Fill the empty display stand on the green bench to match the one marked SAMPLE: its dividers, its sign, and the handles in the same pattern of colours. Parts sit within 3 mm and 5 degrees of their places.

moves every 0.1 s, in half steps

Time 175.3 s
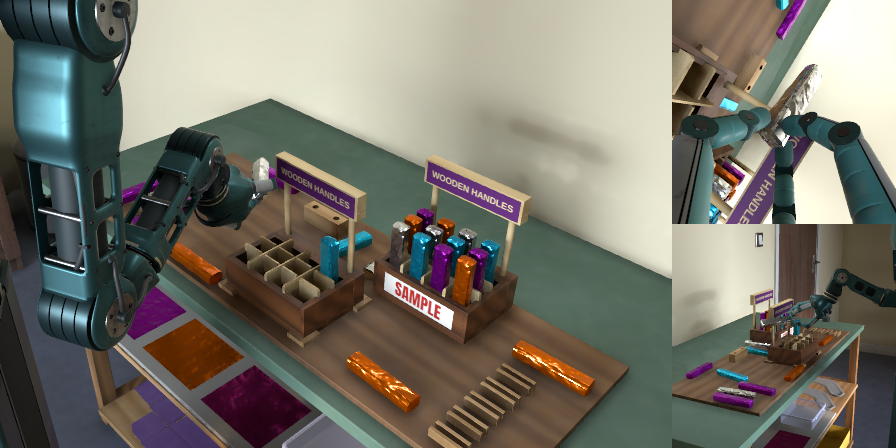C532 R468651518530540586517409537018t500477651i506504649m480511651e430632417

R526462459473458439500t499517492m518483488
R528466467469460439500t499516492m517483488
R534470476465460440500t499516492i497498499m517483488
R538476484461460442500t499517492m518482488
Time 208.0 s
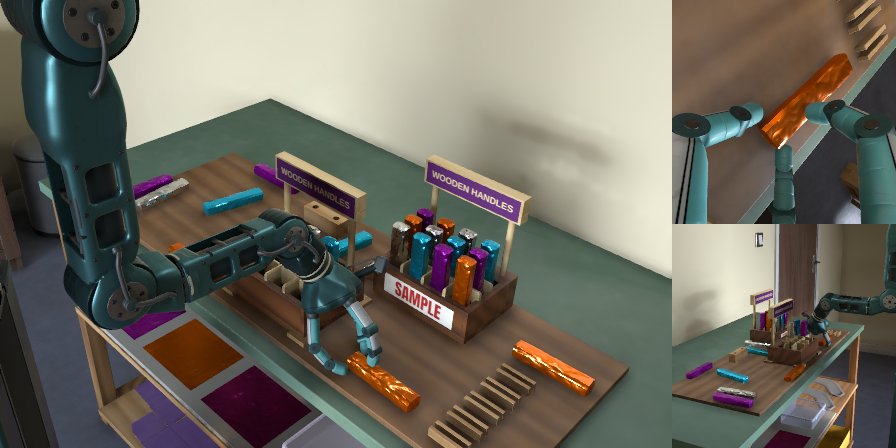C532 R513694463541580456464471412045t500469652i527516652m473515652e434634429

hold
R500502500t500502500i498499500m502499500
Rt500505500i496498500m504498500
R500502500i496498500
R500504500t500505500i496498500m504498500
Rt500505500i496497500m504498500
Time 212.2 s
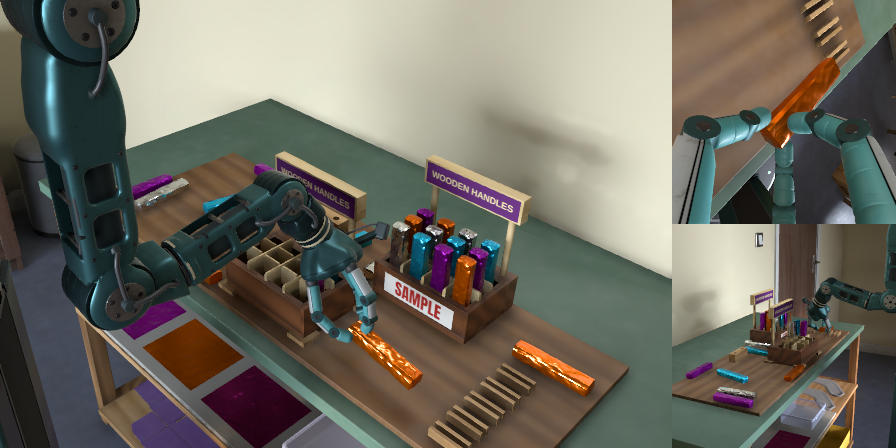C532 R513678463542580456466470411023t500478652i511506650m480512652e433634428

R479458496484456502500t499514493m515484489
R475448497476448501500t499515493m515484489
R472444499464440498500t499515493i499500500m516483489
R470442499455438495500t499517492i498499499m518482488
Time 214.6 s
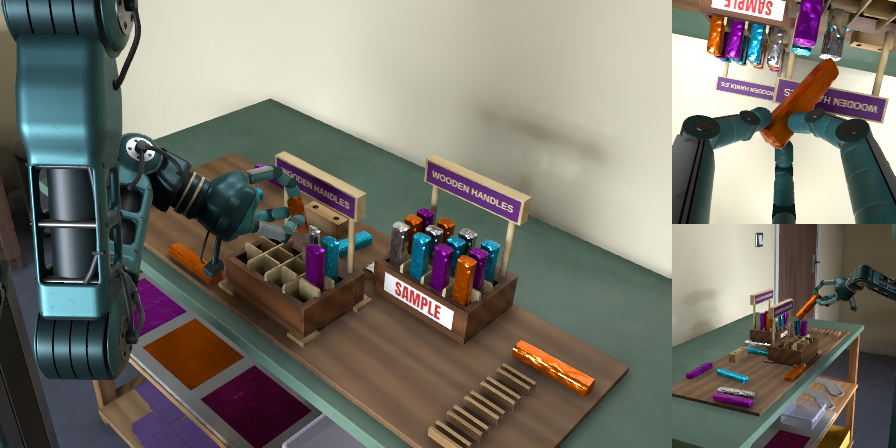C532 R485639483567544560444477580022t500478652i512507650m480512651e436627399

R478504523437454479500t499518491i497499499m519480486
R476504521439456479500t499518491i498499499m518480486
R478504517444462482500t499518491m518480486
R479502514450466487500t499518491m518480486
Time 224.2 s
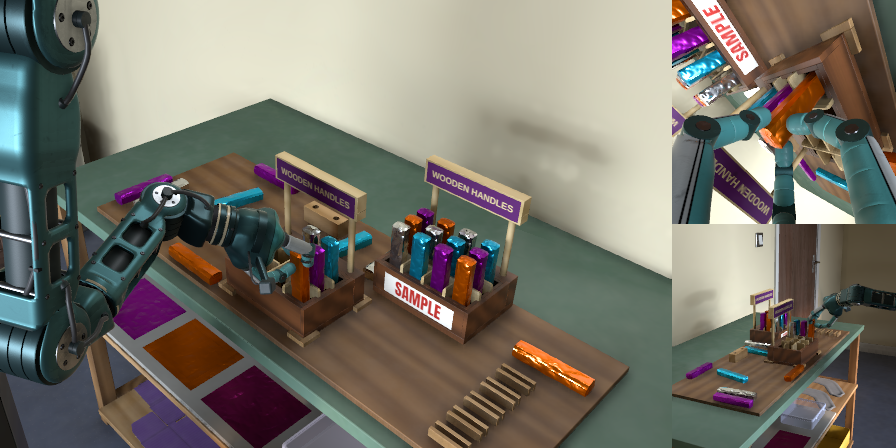C532 R487665485550573548414535537022t500477652i510506648m480512652e422631402

R500514500t499514494m514485491
R500510500t499514494m514485491
R500506500t499514494m515485491
Rt499514494i500501500m515485491
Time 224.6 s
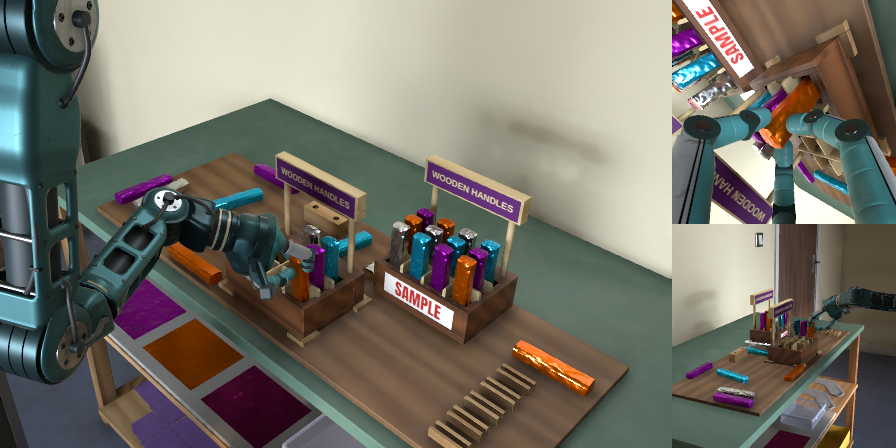C532 R487667486550573548414535537022t500477652i510506649m480512652e422631402

Rt499516493i498499499m516484490
R500502500500500500500t499517492i496498498m518482488
Rt499519491i494497497m520481487
Rt499519491m520481487
Rt499510496i497498499m511490495
Rt500499500i501500500m500500501
Rm499500500
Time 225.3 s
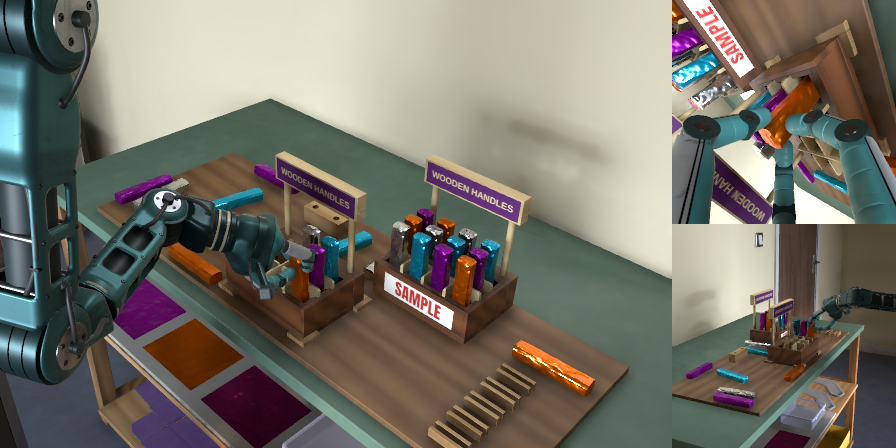C532 R486668486550572548414535537022t500477652i509505649m479512652e422631402

Rt500499500i502501500m499500499
hold
hold
hold
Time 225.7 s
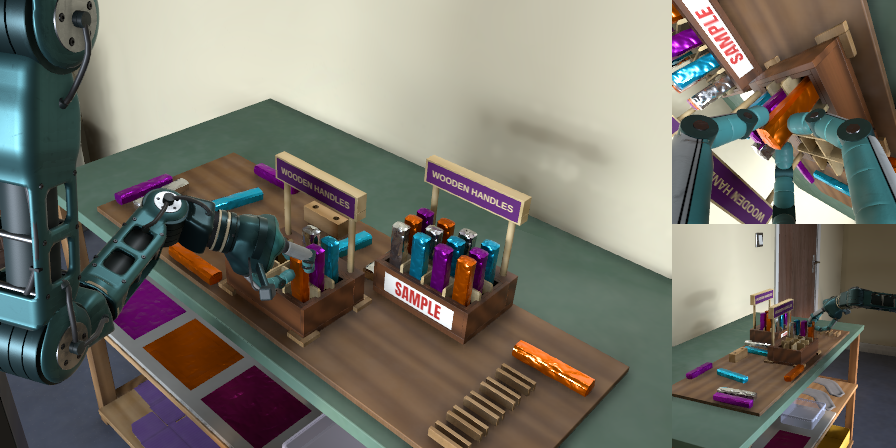C532 R487668485550573548414535537026t500475652i511506649m477513652e422631402

Rt500496500i504502501m497502500
R500498500t500495499
Ri503502500
R500496500t500499500i507504501
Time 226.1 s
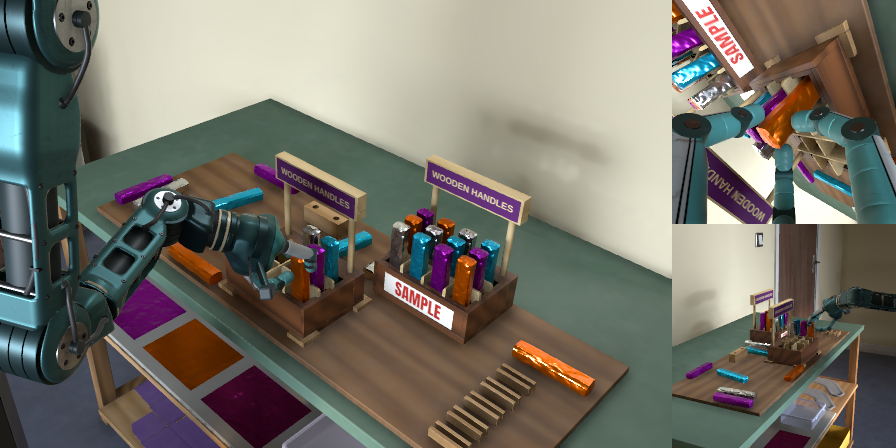C532 R487668485550573548414535537034t500471652i515509649m475515652e422631402

R500494500i508505502m501500500
R500494500i508505503
R500494500
R500492500i503502501
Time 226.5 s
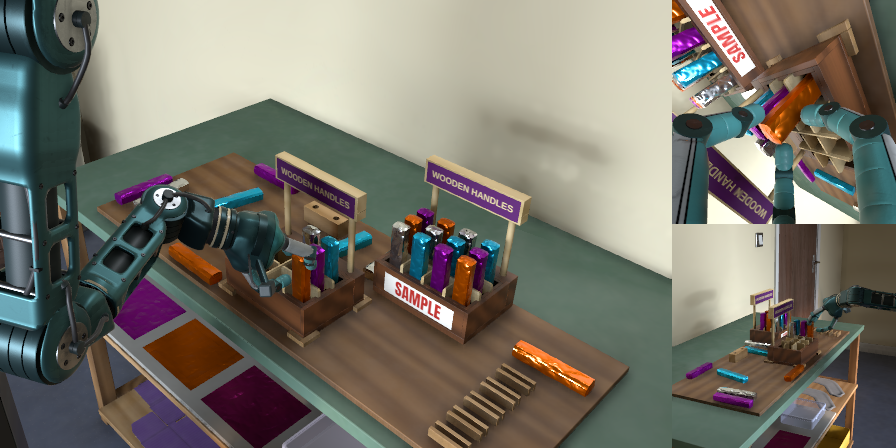C532 R487666485550573548414535537040t500471652i523514652m475514652e422631402

R500488500m500500501
R500488500
R500486500
R500482500
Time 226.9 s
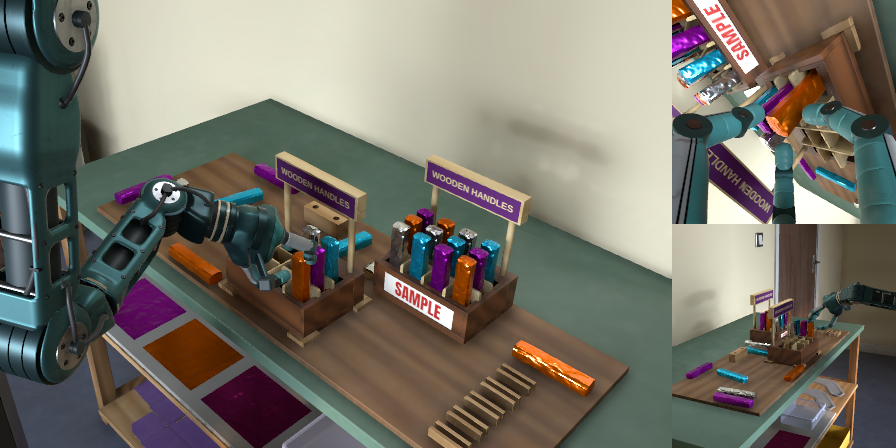C532 R486663485550573548414535537041t500471652i525514652m475514653e422631402

R498472496
R493468493
R493478495
hold
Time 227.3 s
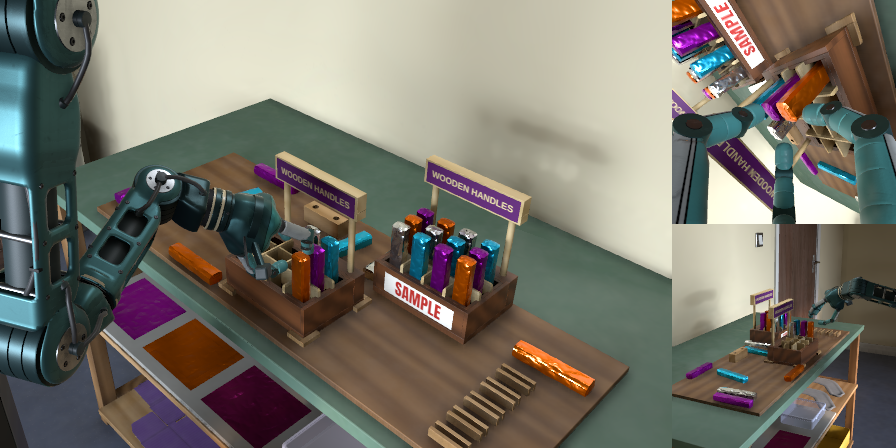C532 R485658484550573548414535537041t500471652i525514652m475514653e422631401

hold
hold
R510488497510510503500t500494500i506503500m495503499
R520476496523522506500t500489500i510506500m490506499
R528470497533532510500m491505500
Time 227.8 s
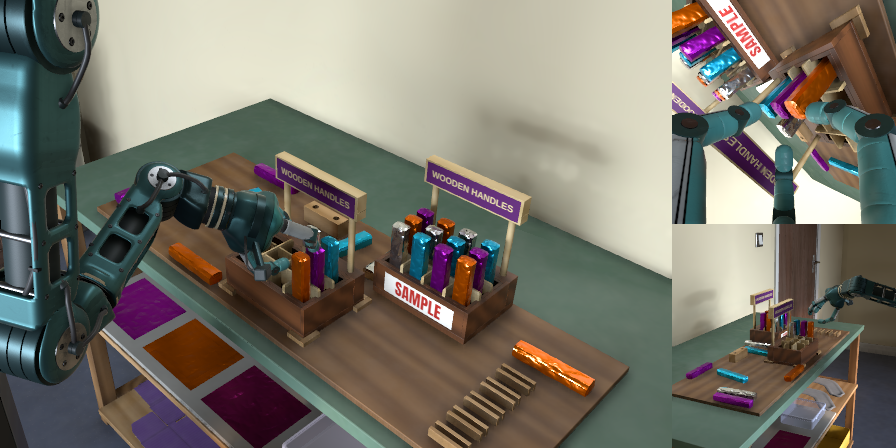C532 R488655484552570549416530546051t500465652i529517652m471517652e421631402

R536468500542538513500
R547466505550542515500
R553468508556544516500
R555470508558546516500
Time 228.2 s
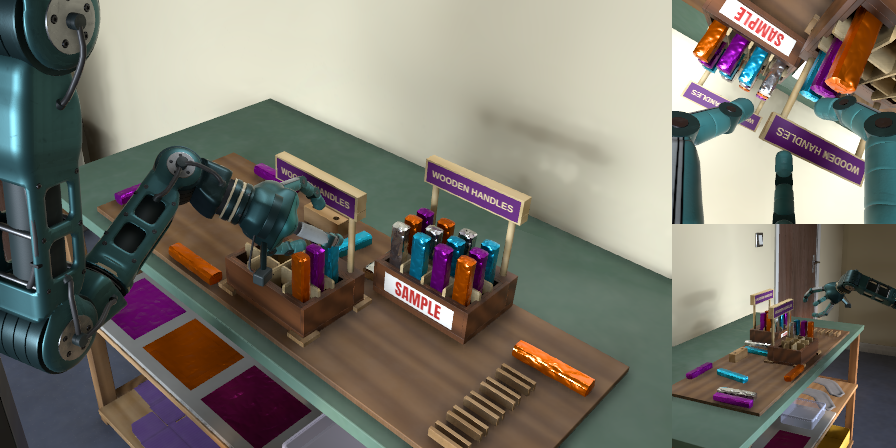C532 R497648485561556556433498575063t500460652i534520652m466520652e422632409

R555472506560546515500
R553474504562544513500
R550478500562544513500
R548480499560544515500
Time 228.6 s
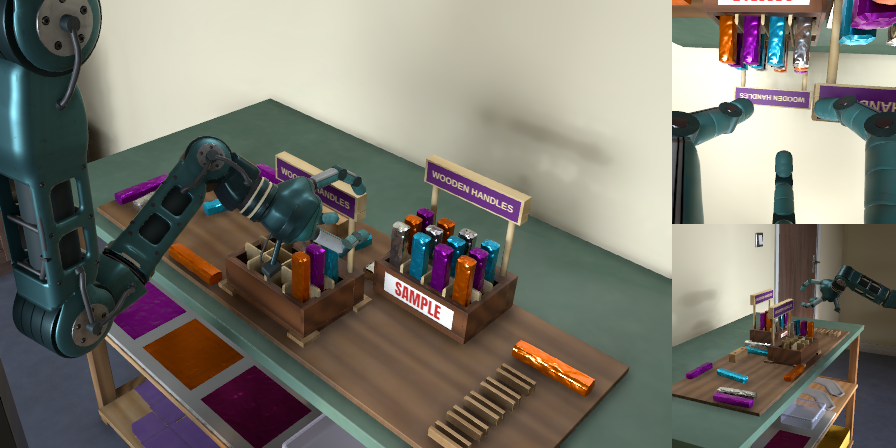C532 R509642486575537554463455581063t500460652i535520652m466520652e424633417

R548482497560544517500
R550484496560546517500
R552486494559546520500
R555488492557546520500
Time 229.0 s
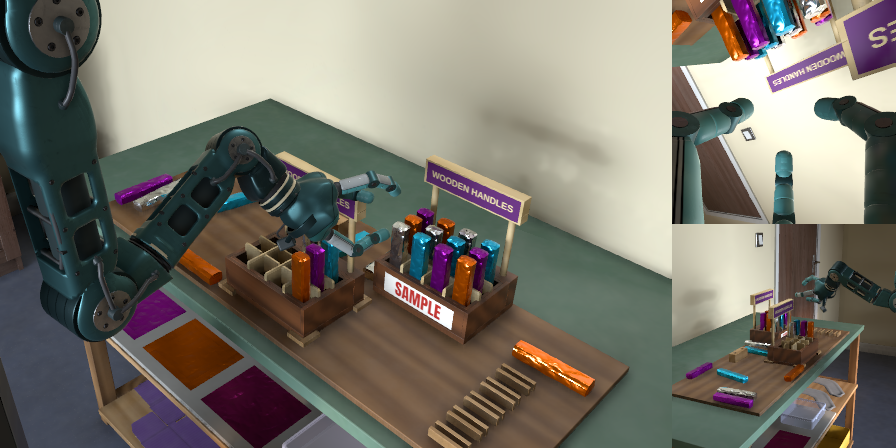C532 R521638484588526540496419559063t500460652i535520652m466520652e430634424

R559488491557548522500
R563488489555550524500
R565488489553550522500
R565488489553550522500
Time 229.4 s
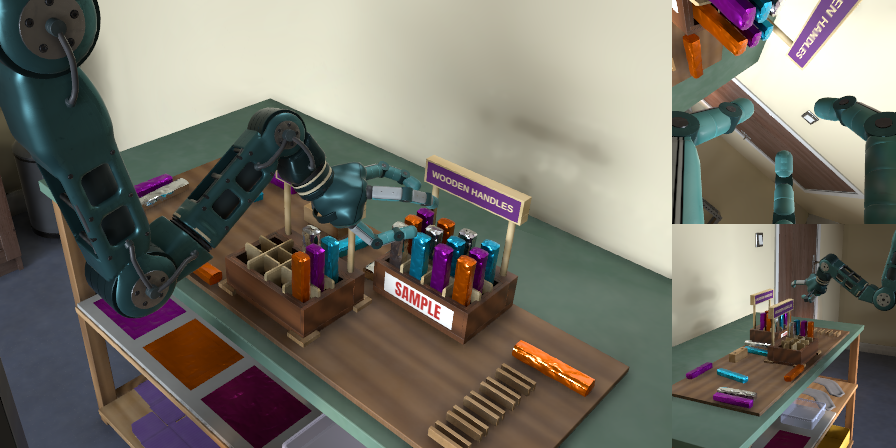C532 R534636481594528517525405517063t500460652i535520652m466520652e441632434

R565490489553552522500
R567492488553554520500
R565496487551554520500
R563498487549556521500
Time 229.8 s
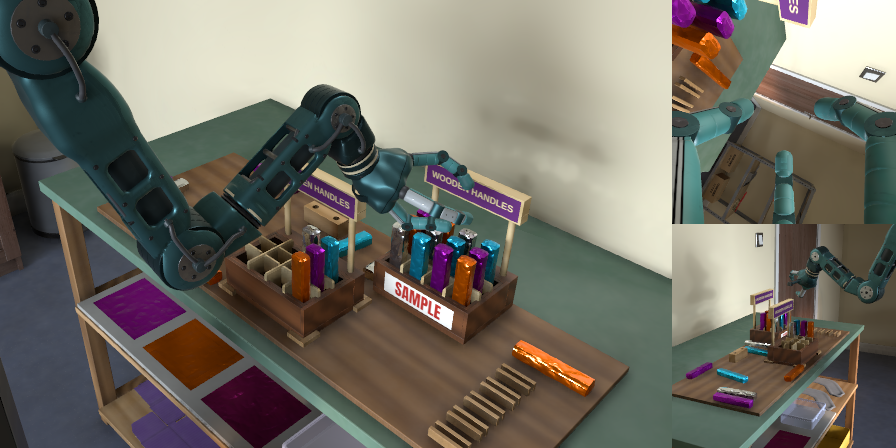C532 R549635478591541493536413467063t500460652i535520652m466520652e456627442

R561498487547556523500
R559498485547556523500
R557498486547556525500
R555496484545556525500
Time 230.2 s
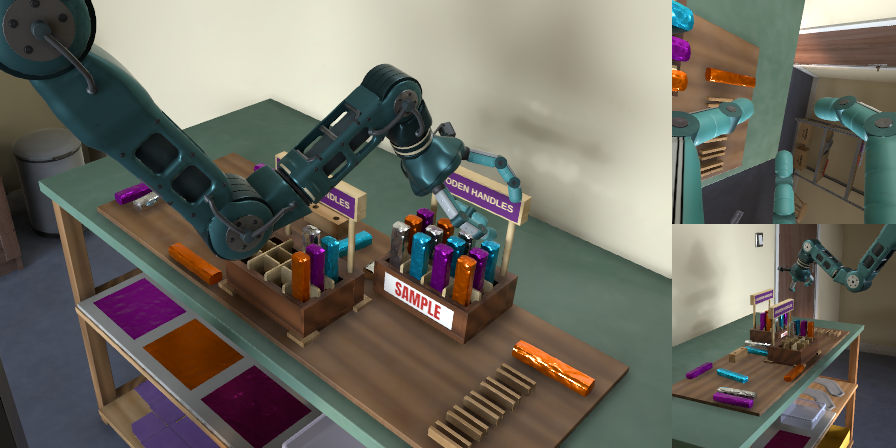C532 R561635475575562474526438426063t500460652i535520652m466520652e471618447

R552492482545556527500
R550490482545556527500
R548488483546556529500
R544488481544556529500
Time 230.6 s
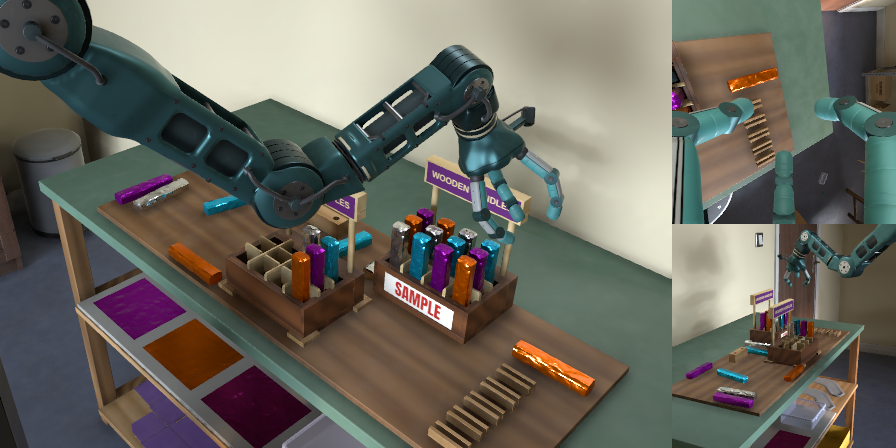C532 R572634471547584472498470405063t500460652i535520652m466520652e488606447

R542486479542558530500
R540486479540558530500
R538484480537558528500
R534484482533554524500
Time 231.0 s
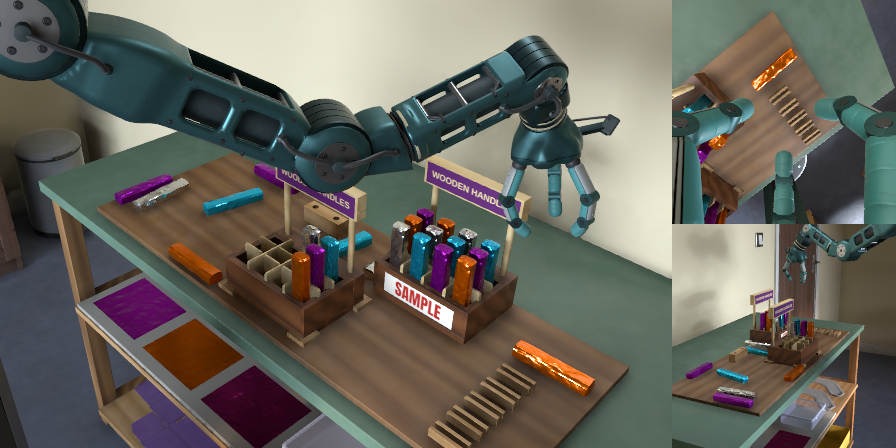C532 R580631467517598486459493409063t500460652i535520652m466520652e501590442

R530486485527548521500
R525488487520540516500
R517490492513530513500
R508494495507518507500
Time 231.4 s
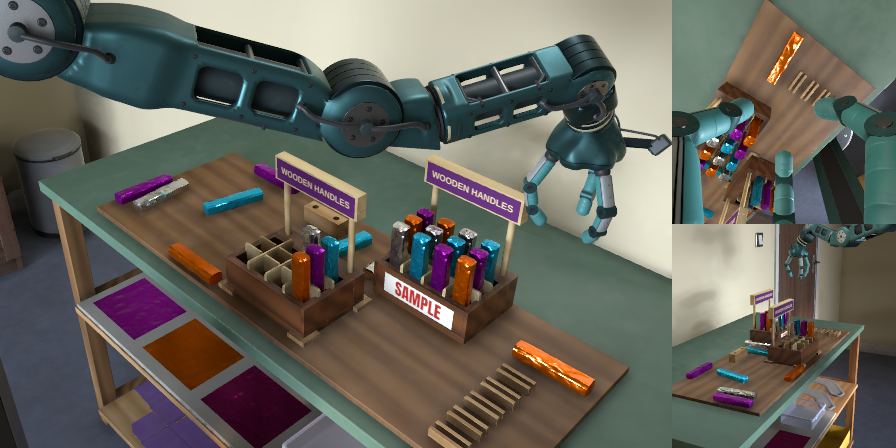C532 R584629464500600499434499425063t500460652i535520652m466520652e508576439

hold
hold
hold
R500504500
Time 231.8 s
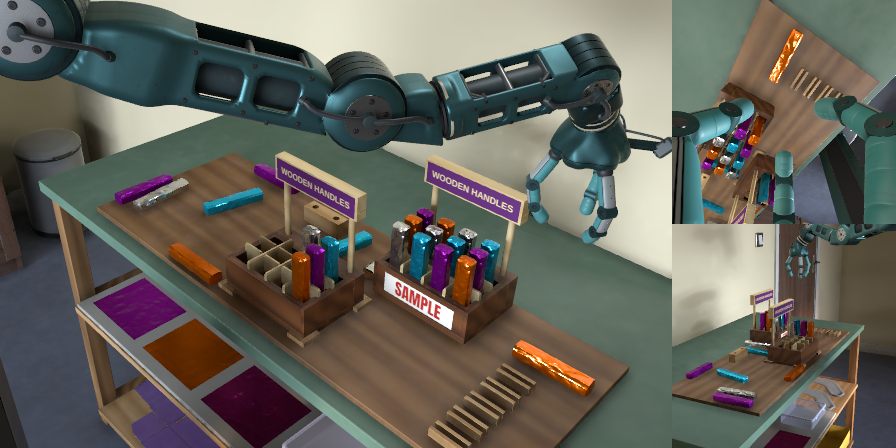C532 R585628464500600500432500427063t500460652i535520652m466520652e508576438

R500510500e500512500
R500520500e500522500
R500530500e500532500
R500538500e500540500
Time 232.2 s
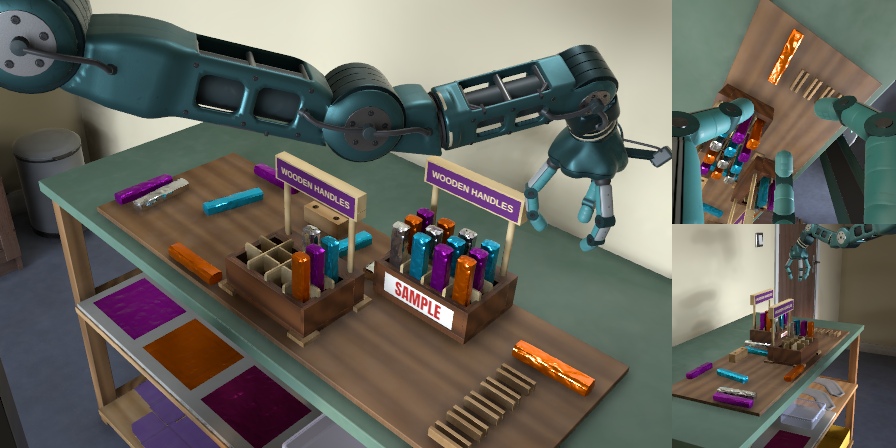C532 R585631464500600500432500427063t500460652i535520652m466520652e508580438

R500546500e500546498
R500554500e500548498
R500554500e500546500
R500550500e500546500
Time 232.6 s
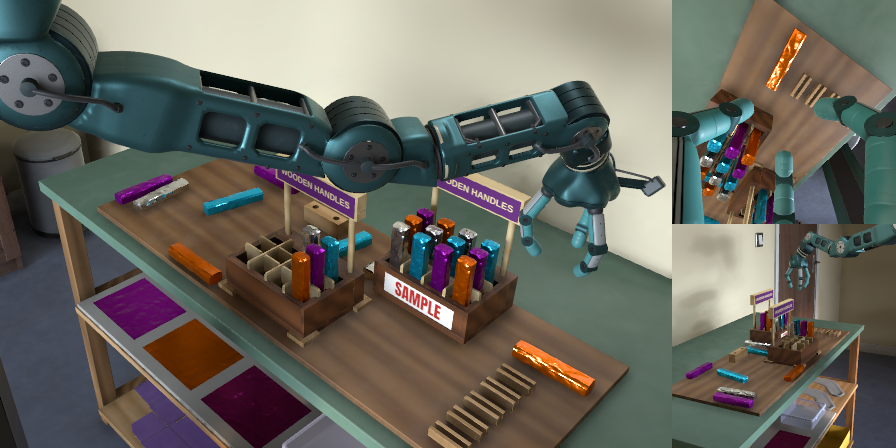C532 R585644464500600500432499427063t500460652i535520652m466520652e508590438

R500544500e500546500
R500544500e500546500
R500546500e500546500
R500546500e500546500
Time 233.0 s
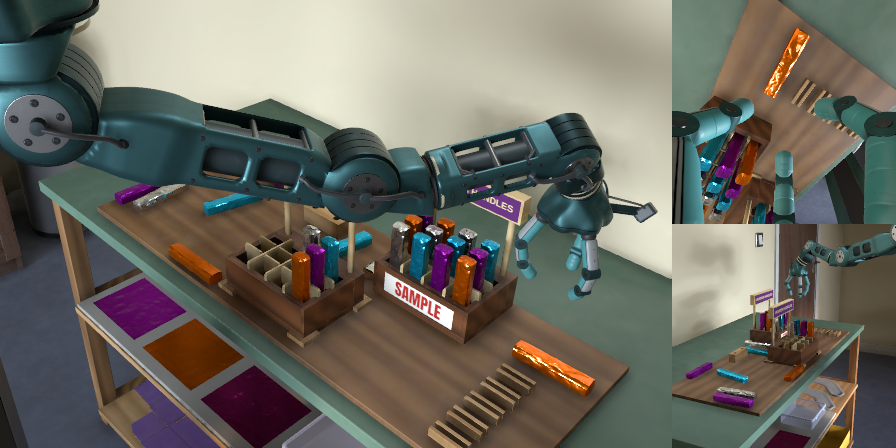C532 R585653464500600500432499427063t500460652i535520652m466520652e508600438

R500544500e500546500
R500544500e500544500
R500544500e500544500
R500542500e500544500
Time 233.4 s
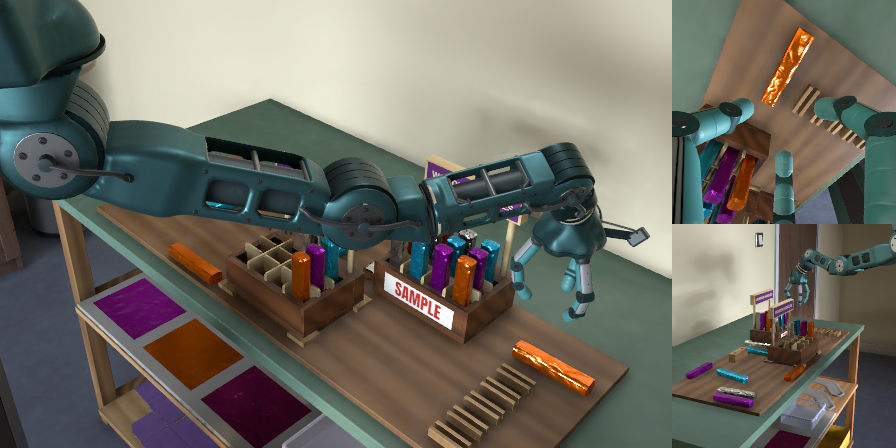C532 R585664464500600500432499427063t500460652i535520652m466520652e508610438

R500544500e500544500
R500542500e500542500
R500542500e500542500
R500542500e500544500
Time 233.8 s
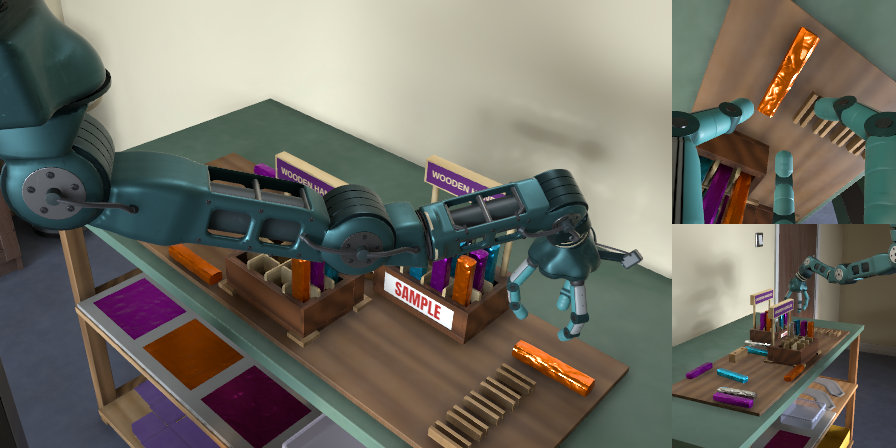C532 R585673464500600500432499427063t500460652i535520652m466520652e508619438

R500544500e500544500
R500542500e500544500
R500538500e500544500
R500528500e500540500
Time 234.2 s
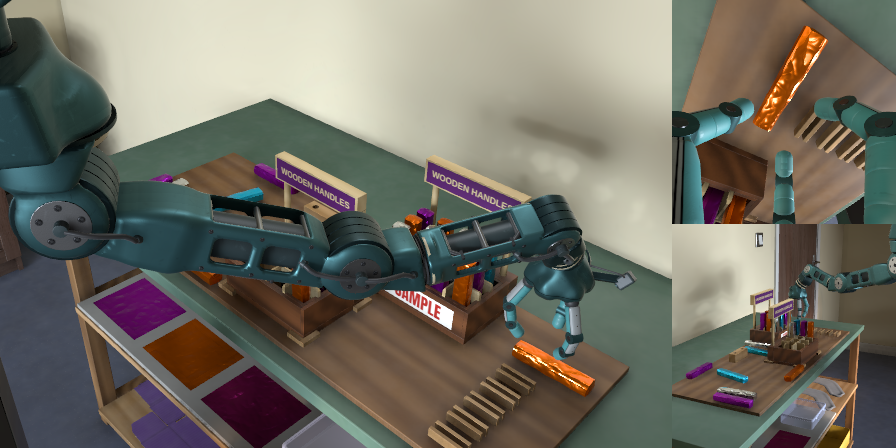C532 R585682464500600500432500427063t500460652i535520652m466520652e508629438

R500518500e500526500
hold
hold
hold
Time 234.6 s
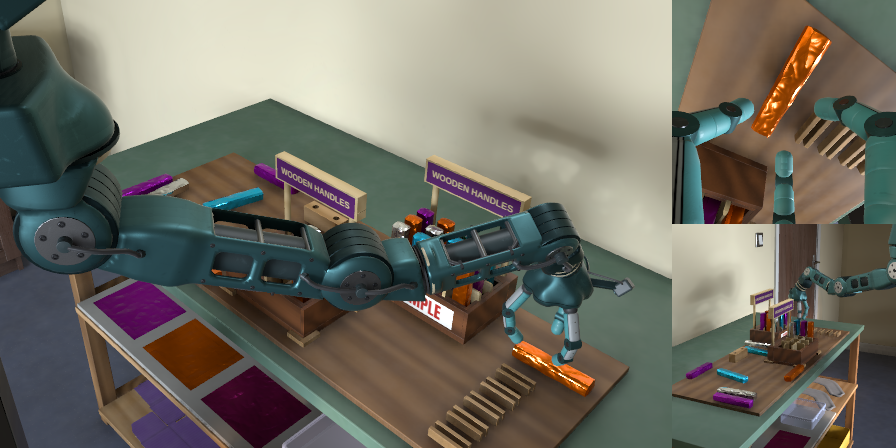C532 R585684464500600500432500427063t500460652i535520652m466520652e508632438

hold
R500514502
R500526504502498500500
R500532504
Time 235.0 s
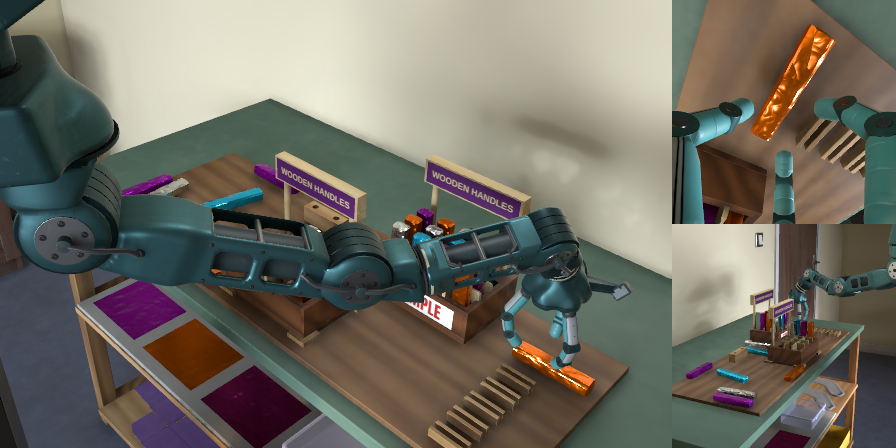C532 R585687465500600500432500426063t500460652i535520652m466520652e508632439

R500534500
R500532500
R500528500
R500522500
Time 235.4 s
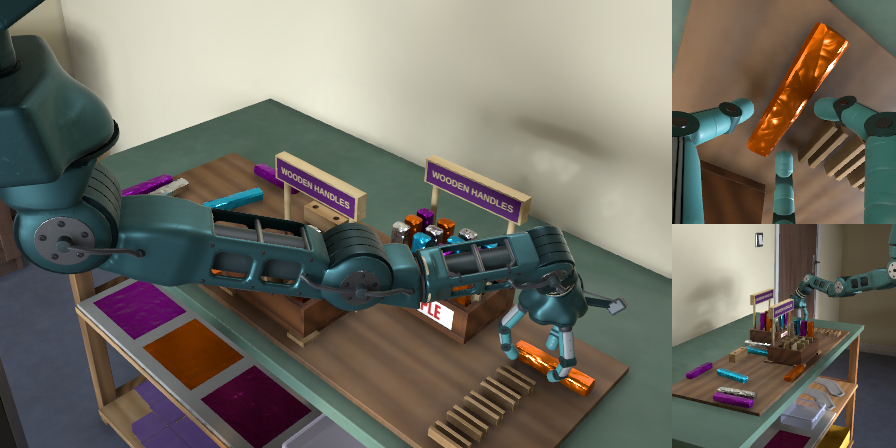C532 R585694465500600500432500426063t500460652i535520652m466520652e508632438

R500518500
hold
hold
hold
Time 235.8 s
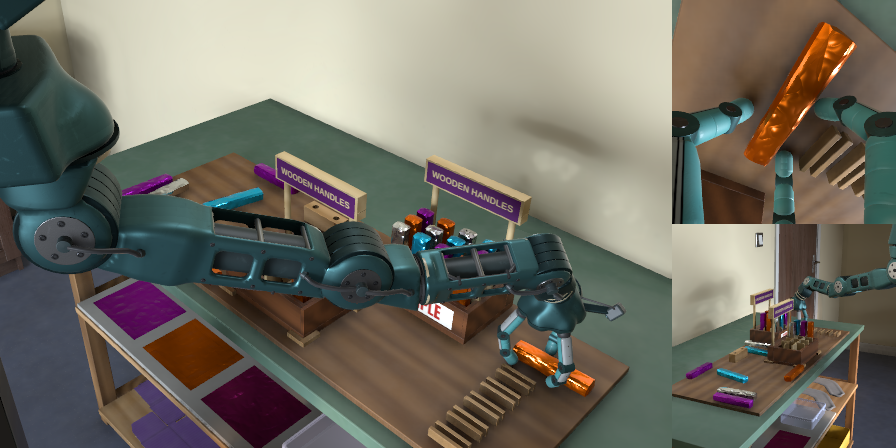C532 R585696465500600500432500426063t500460652i535520652m466520652e508632438

hold
Rt500502500i498499500m502499500
Rt500504500i496498500m504498500
Rt500504500m504498500
Rt500504500i496498500m504498500
Rt500504500i496498500m504498500
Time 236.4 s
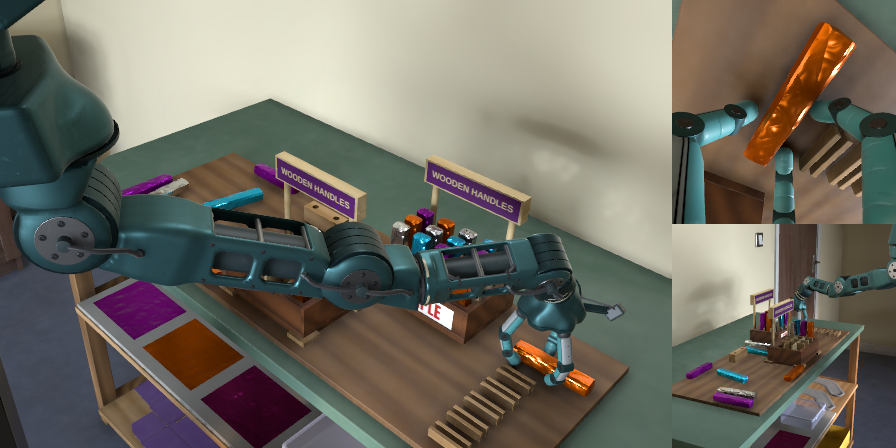C532 R585696465500600500432500426053t500465652i530517652m470517652e508632438

Rt500504500i496498500m504498500
Rt500504500i496498500m504498500
Rt500504500i496498500m504498500
Rt500504500i496498500m504498500
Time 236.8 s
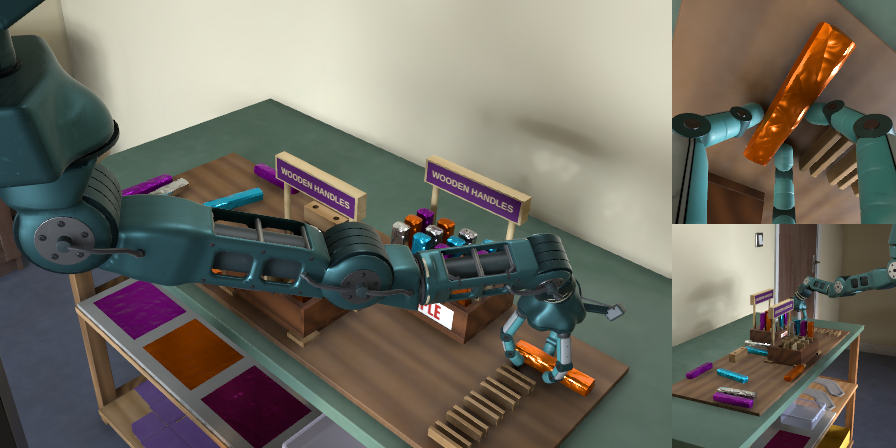C532 R585696465500600500432500426042t500471652i525515652m475514653e508632438

Rt500504500i496498500m504498500
Rt500499500i496498500m501500500
Ri496497500
Ri495497500
Ri495497500
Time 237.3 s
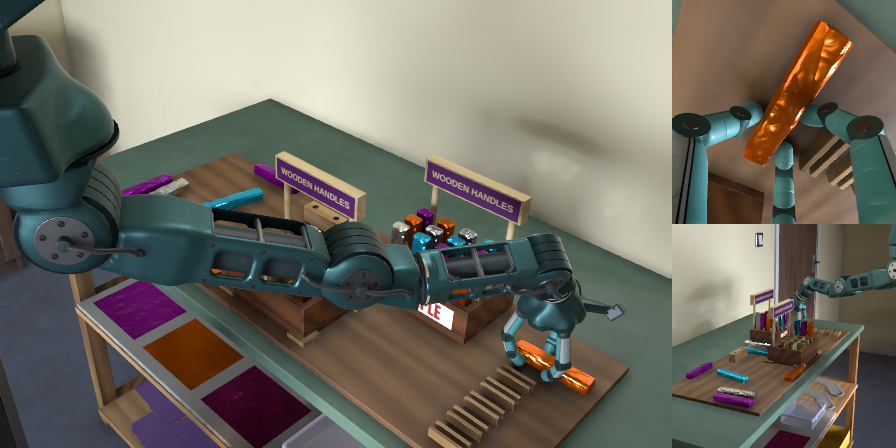C532 R585696465500600500432500426039t500469652i522513653m476514653e508632438

Rt500504499i496498498m504498498
Rt500509497i491495495m511494496
Rt500514495i486492492m516491493
Rt500514495i487492493
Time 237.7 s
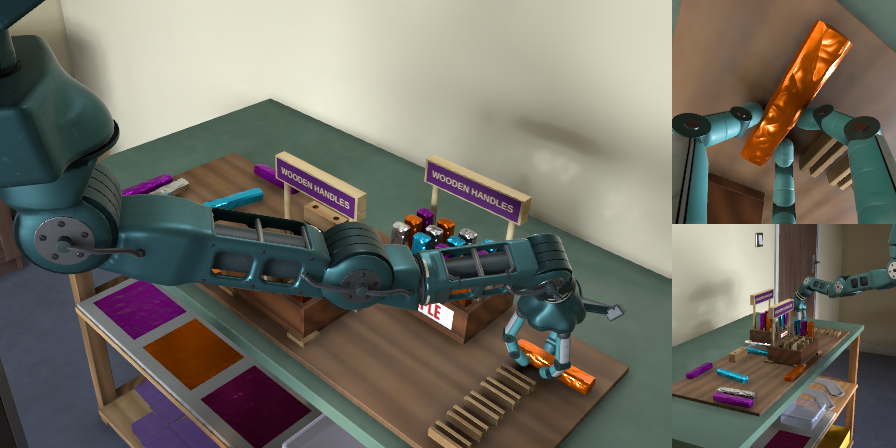C532 R585696465500600500432500426030t500469652i517510650m483510650e508632438

R500500500t500516495i489493495m509494496
Rt500515495i489493495m509495496
hold
R500494500
R500486500
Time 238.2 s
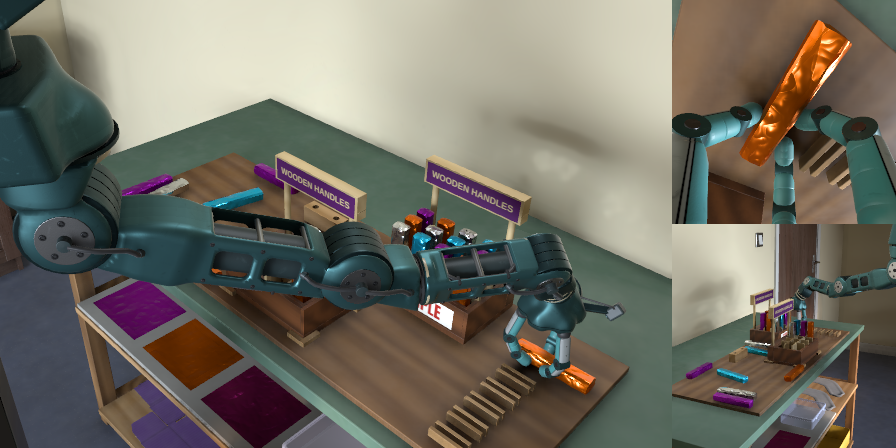C532 R585696465500600500432500426029t500469653i516509650m484509650e508632438

R500480500
R500476500
R500470500
R500466500m510494495
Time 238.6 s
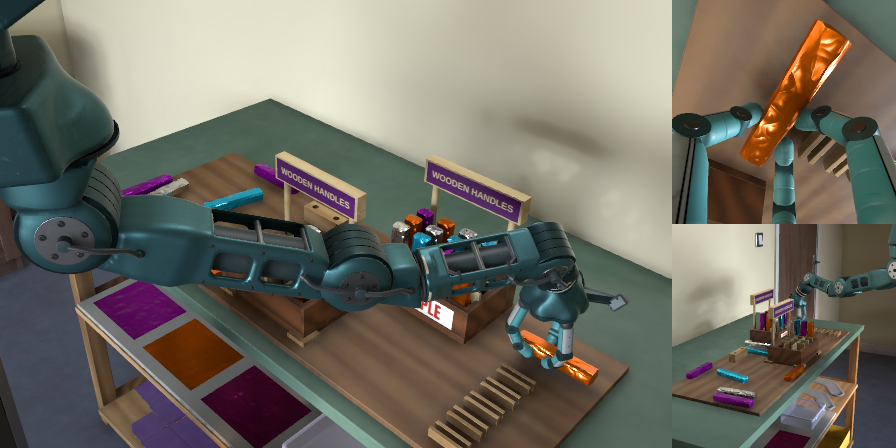C532 R585691465500600500433500426029t500469653i516509650m484509650e508633438

R500468500
R498474500
R498484500
R500494500
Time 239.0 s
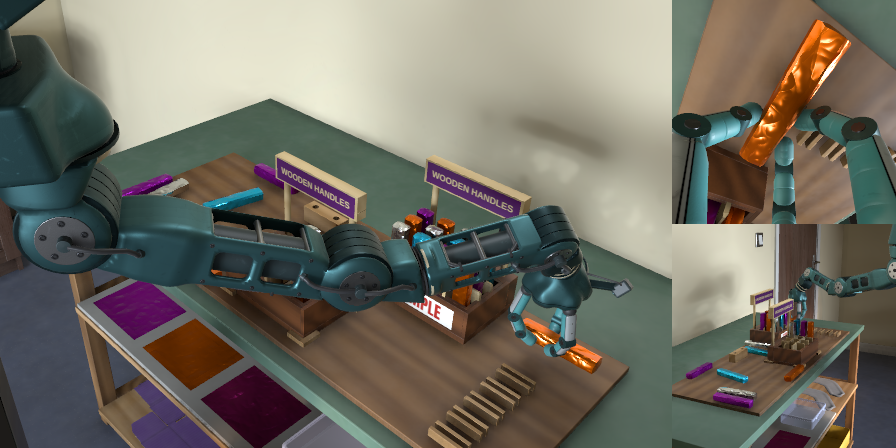C532 R585685465500600501432501426028t500469653i516509650m484509650e508633438

hold
hold
R475494497500490502500
R449486494502482502500
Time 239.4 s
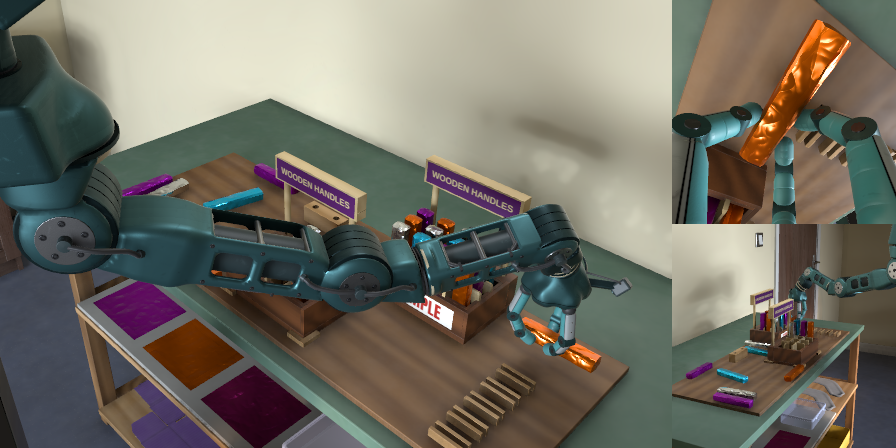C532 R584685465500600500433500426028t500469653i516509650m484509650e507635438

R424480490504476502500
R406476490502470502500
R388476490500462504500
R379478493498458504500
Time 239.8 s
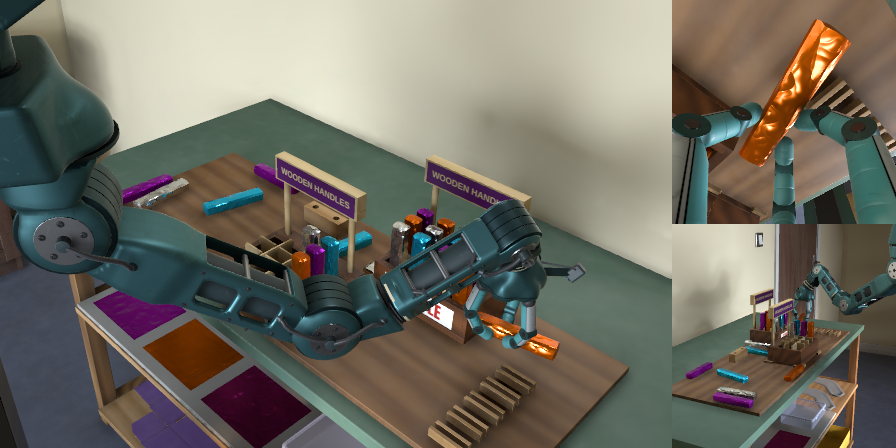C532 R563680463499600502453501412028t500469653i516509650m484509650e498653435

R378496504504456496500
R381518517511454489500
R400542521513454487500
R428558520513460487500
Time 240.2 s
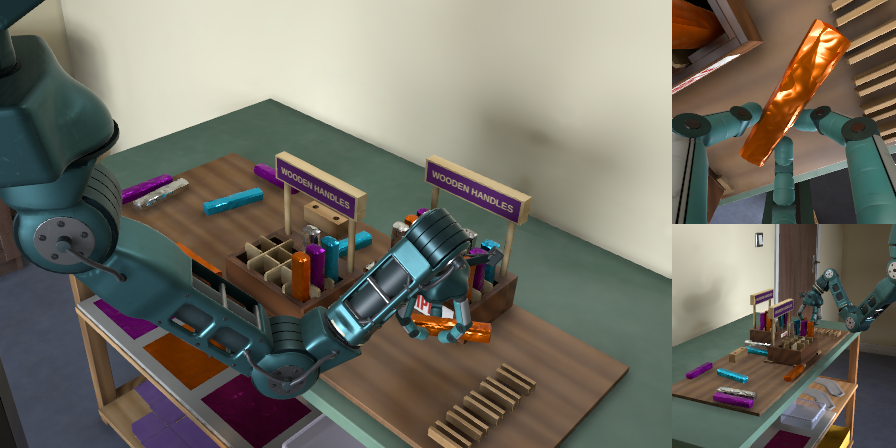C532 R542681465505600507480508402028t500469653i516509650m484509650e484669434

R461562512507474493500
R487556506
R498534502502498502500
hold
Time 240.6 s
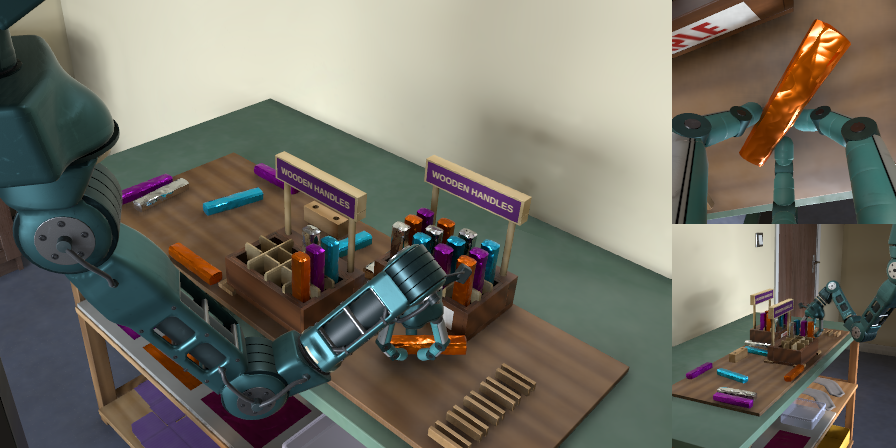C532 R534694467508599512496513401028t500469653i516509650m484509650e475676432

hold
hold
R500502500
R500506500
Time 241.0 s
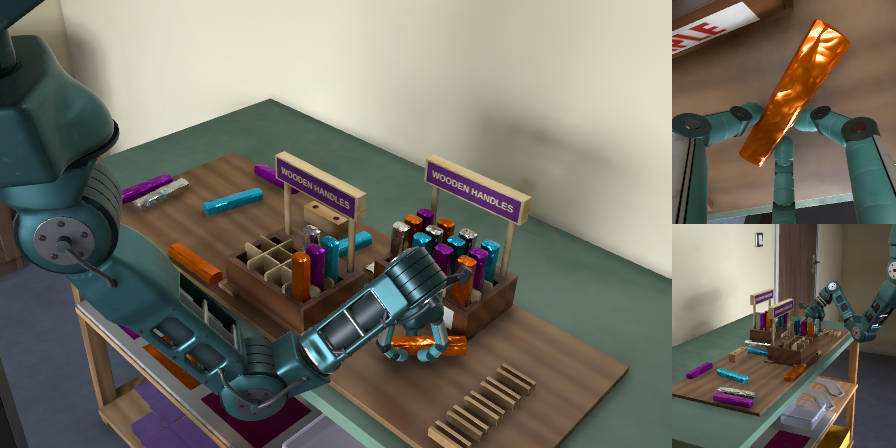C532 R534694467508599513496513401028t500469653i516509650m484509650e475676432

R500510500
R500510500
R500508500
R500508500
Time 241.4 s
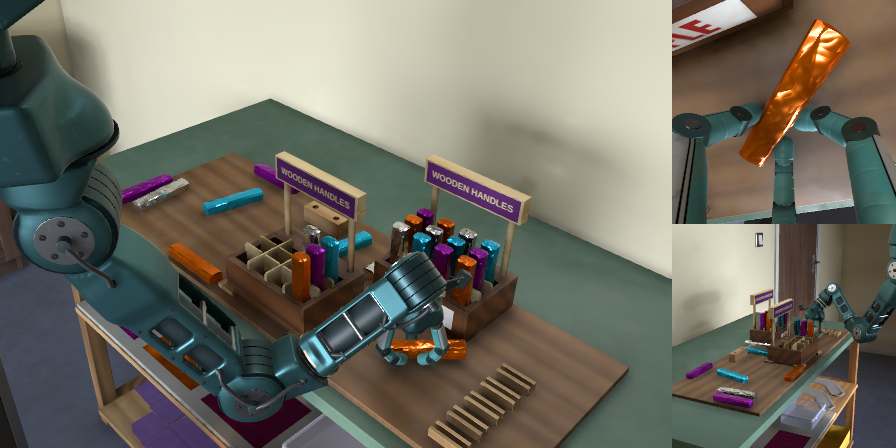C532 R535696467508599513496513401028t500469653i516509650m484509649e474676432

R500508500
hold
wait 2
Rt500514495i492495495m506496497
Rt500506497i501501499m497502500
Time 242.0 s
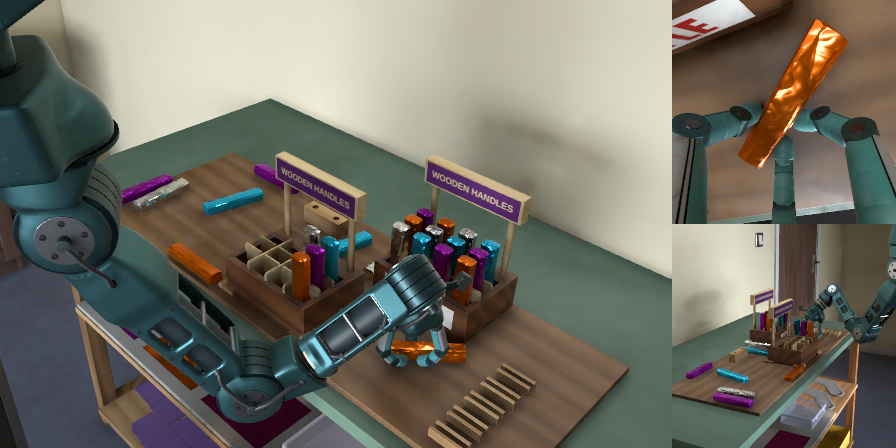C532 R535697467508599513496513401027t500469653i515509650m485509649e474677432

Rt500498499i512507502m487507503
Rt500496500i516509503m484509504
Rt500495500i516509502m484509503
Ri508505501m485509503
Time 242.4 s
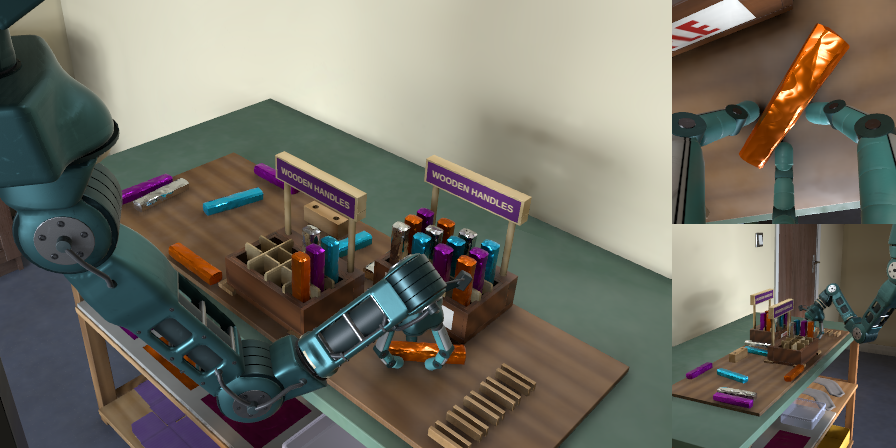C532 R535696467508599513496513401048t500465652i529517652m476514650e474676432

Rt500499500i502501500m485508503
Rm486508503
Rm486508503
Rm486508503
Rm486508503
Rm486508503
Rm486508504
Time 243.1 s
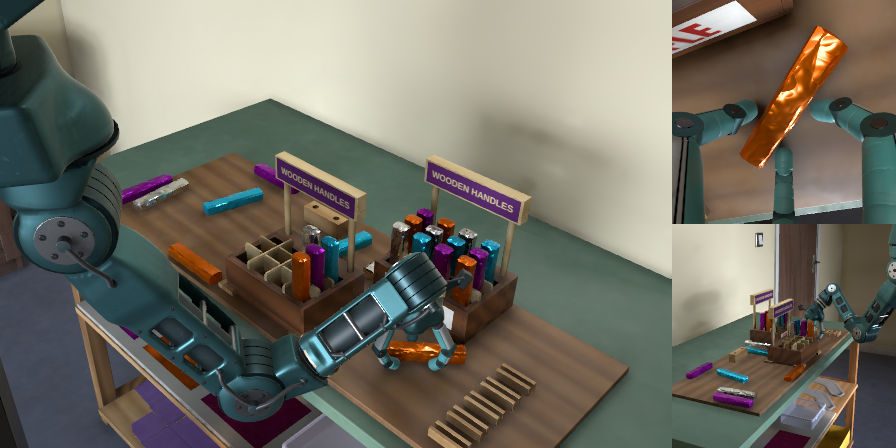C532 R535696468509599513496513401054t500464652i532518652m471517651e474676432

R496494498m485508504
R496474498
R499454494502502500500
R502436486504506500500m505497499
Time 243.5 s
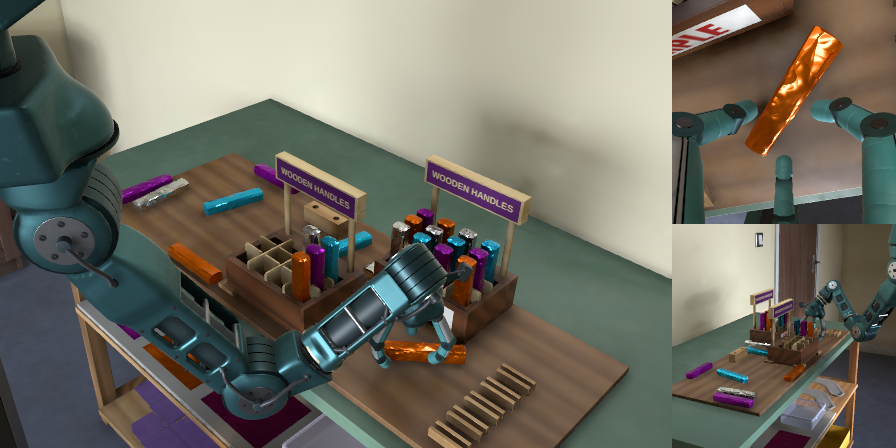C532 R534692467508599513496513401064t500464652i531518652m458524655e477675432

R503442488m510494498
R501464506498498500500m510494498
R498484514496496500500
R497494510
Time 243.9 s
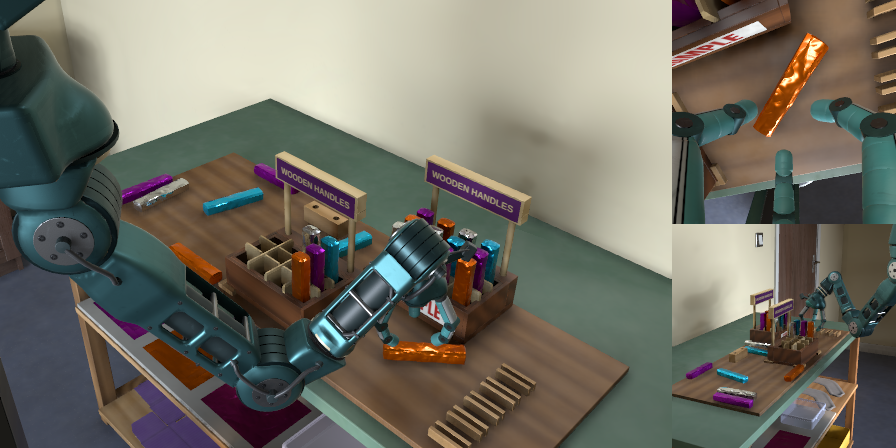C532 R535682467508599513495513401057t500464652i531518652m467519653e481672433

hold
hold
hold
B500500498
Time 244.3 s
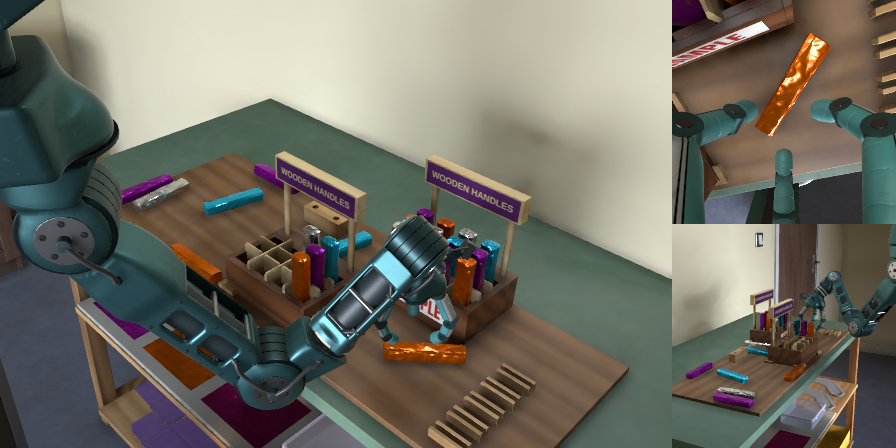C532 R534682467508599513495513401057t500464652i531518652m468519653e481672433

B500500493
B500500485
B500500476
R502500498 B500500468
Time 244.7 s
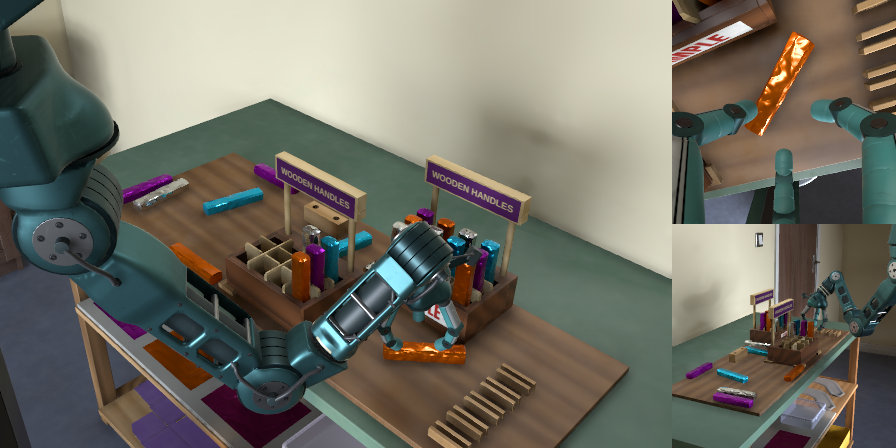C532 R536682462509599512491513401057t500464652i531518652m468519653e481672430

B500500460
B500500454
R500500498 B500500448
B500500441
